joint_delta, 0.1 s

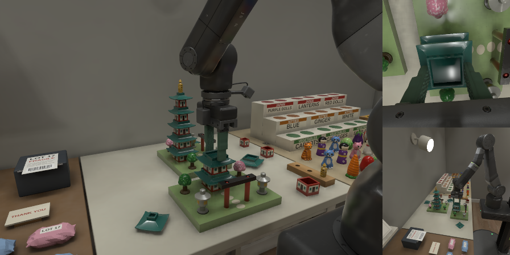R joints -23 31 111 0 38 114, 418 84 111, 0 0 -100, -100 0 0, 46. Torso joints 474. Base. Camera -72 392 333, 86 -43 -26, -45 -89 -2

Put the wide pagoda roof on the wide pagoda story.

R500500500500500500513 B500500500
